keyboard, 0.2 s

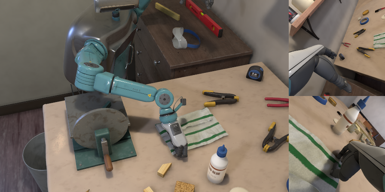R 118 907 683, 0 100 0, 38 0 -92, 5, tips 18 33 105, 18 62 106, 6 44 71. L 210 548 1179, 0 100 0, -93 0 38, 96, tips 15 12 123, 21 -106 124, 4 -106 125. Camera 902, -1 67 74, 100 1 0

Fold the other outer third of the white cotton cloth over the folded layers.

R> a1 r1 w2 x4 thumb 0 1 -1 index 0 -2 -1 middle 0 0 -1
